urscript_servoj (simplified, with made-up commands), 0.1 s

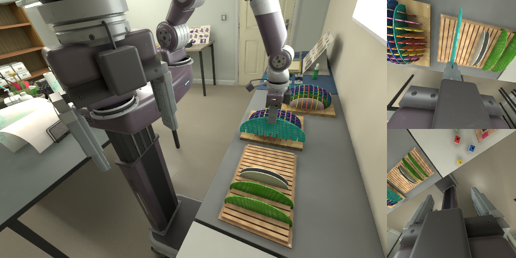R joints 36 -8 19 115 0 55 -10, 290 -353 476, 0 1 -100, -43 -90 0, 94. L joints -8 39 28 90 1 23 4, 456 128 218, 0 -1 -100, -6 -100 1, 2. Torso joints 949. Base. Camera 451 -490 613, -39 72 -58, 91 39 -13
right: servoj([0.6221, -0.1440, 0.3338, 1.9990, 0.0028, 0.9577, -0.1828])
right: rq_move(0)
left: servoj([-0.1474, 0.6781, 0.4899, 1.5646, 0.0222, 0.4046, 0.0646])
left: rq_move(250)
set_torso([0.949])
set_base([0.000, 0.000, 0.0000])

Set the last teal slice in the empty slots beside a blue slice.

right: servoj([0.6209, -0.1449, 0.3338, 1.9998, 0.0013, 0.9571, -0.1808])
left: servoj([-0.0058, 0.6715, 0.4956, 1.5710, 0.0026, 0.4011, -0.0591])
left: rq_move(255)
